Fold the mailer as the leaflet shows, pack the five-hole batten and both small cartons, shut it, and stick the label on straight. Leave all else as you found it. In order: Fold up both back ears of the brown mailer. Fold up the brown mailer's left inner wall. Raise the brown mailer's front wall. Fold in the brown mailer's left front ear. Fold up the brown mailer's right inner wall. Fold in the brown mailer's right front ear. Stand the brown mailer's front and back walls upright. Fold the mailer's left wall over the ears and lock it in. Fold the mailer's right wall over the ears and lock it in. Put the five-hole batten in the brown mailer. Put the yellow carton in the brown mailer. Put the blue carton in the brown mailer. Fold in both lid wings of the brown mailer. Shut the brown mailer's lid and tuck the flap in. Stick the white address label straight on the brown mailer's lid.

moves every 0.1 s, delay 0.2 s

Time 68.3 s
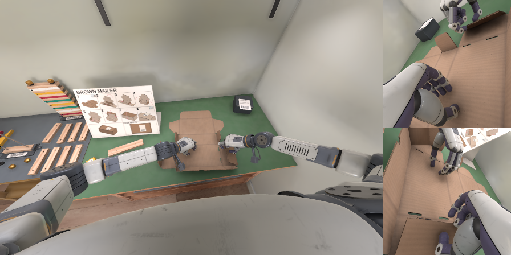C554 R548667330487599506409486538018t517524608i517569608m506543574r490540566l479539560e628583271 L498670331516598513425520438027t518472624i521431625m504430626r488430622l472428609e400607276 E491554

R498513501 Lt500507501
R500509501t500501499 Lt499507501
hold
R501503501 Lt499508502
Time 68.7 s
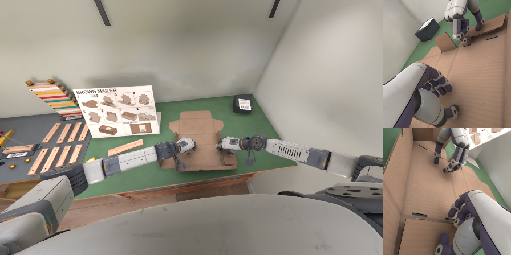C554 R545673330487599505409486538018t516523607i517569608m506543574r490540566l479539560e625588272 L498670330516598513425521438028t517473624i521431625m504430626r488430622l472428609e400607275 E491554

Rt501500500 Lt499508502
Lt498508502
Lt498509501
hold
Lt498509501
Lt498510501
R500498501
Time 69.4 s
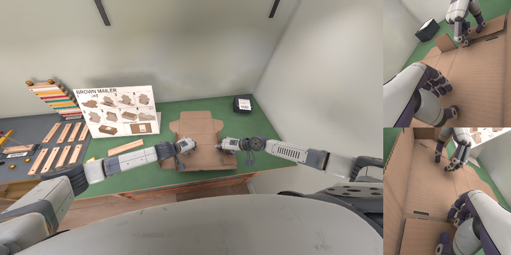C554 R545674330487599506409486538017t517524606i517569608m506543574r490540566l479539560e625588272 L498670330516598513425521437029t516474624i521431625m504430626r488430622l472428609e400607275 E491554

R502493501 Lt497510502
R506484501e508485500
R510475501t501500501e511477499 Lt497510502e500501498
R513467501
R515463501 Lt497511501
